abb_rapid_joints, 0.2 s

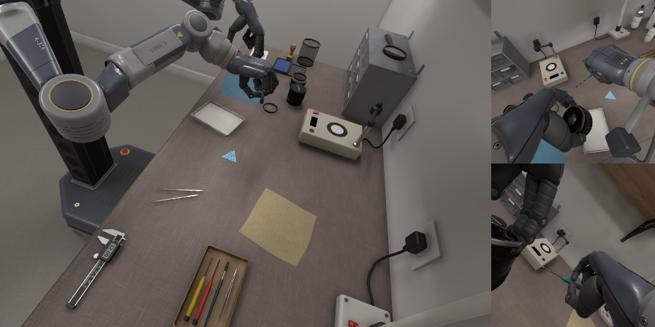R joints 21 72 -81 94 16 -68 57, 614 -1 183, 46 -2 -89, 85 29 43, 0, tips 18 35 107, 19 54 109, 7 45 64, -10 43 57, -22 42 52. L joints 35 68 -51 100 62 -101 55, 496 107 219, -23 -36 -91, -97 0 25, 55, tips 16 -13 124, 24 -83 125, 6 -84 125, -10 -43 55, -22 -42 51. Torso joints 541. Camera 685 -605 596, -8 65 -75, 94 30 16
T_ROB_R: MoveAbsJ [20.6,72.3,-81.4,93.5,16.3,-68.1,57.1], vmax, fine, tool0;
T_ROB_R: g_MoveTo 0.0;
T_ROB_R: Set_thumb [18.2,35.5,106.9];
T_ROB_R: Set_index [19.4,53.6,108.7];
T_ROB_R: Set_middle [6.6,44.6,63.9];
T_ROB_R: Set_ring [-9.7,43.0,57.2];
T_ROB_R: Set_little [-22.1,41.9,51.8];
T_ROB_L: MoveAbsJ [35.0,67.5,-51.2,99.9,62.1,-100.6,55.4], vmax, fine, tool0;
T_ROB_L: g_MoveTo 54.9;
T_ROB_L: Set_thumb [15.9,-13.4,124.5];
T_ROB_L: Set_index [23.7,-82.9,125.3];
T_ROB_L: Set_middle [6.3,-83.6,124.8];
T_ROB_L: Set_ring [-10.0,-43.3,55.4];
T_ROB_L: Set_little [-21.9,-41.8,50.7];
Set_torso [540.9];

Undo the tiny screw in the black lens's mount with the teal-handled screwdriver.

T_ROB_R: MoveAbsJ [22.2,75.2,-80.3,101.3,18.3,-76.2,58.6], vmax, fine, tool0;
T_ROB_R: Set_thumb [18.4,40.2,104.9];
T_ROB_R: Set_index [19.8,49.6,106.3];
T_ROB_R: Set_middle [6.5,44.7,63.6];
T_ROB_R: Set_little [-21.8,41.9,51.9];
T_ROB_L: MoveAbsJ [34.9,67.7,-51.1,99.9,62.2,-100.7,55.5], vmax, fine, tool0;
T_ROB_L: g_MoveTo 39.7;
T_ROB_L: Set_thumb [19.7,-55.5,111.4];
T_ROB_L: Set_index [22.0,-61.7,122.2];
T_ROB_L: Set_middle [5.8,-62.6,119.5];
T_ROB_L: Set_ring [-10.2,-43.6,55.2];
T_ROB_L: Set_little [-21.5,-41.8,50.7];
